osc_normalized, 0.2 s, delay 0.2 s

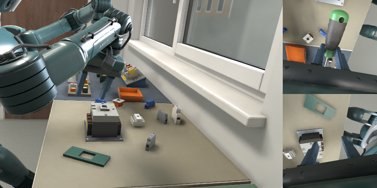R 369 -166 181, -25 18 -95, -93 -31 18, 60. L 383 156 217, -1 1 -100, -100 0 1, 26. Base. Camera 377 -850 402, 19 94 -29, 98 -16 12

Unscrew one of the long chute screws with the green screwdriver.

[0.005, 0.074, 0.105, 0.028, 0.125, -0.332, -0.09, 0.000, 0.000, 0.000, 0.000, 0.000, 0.000, 1.00, 0.000, 0.000, 0.000]
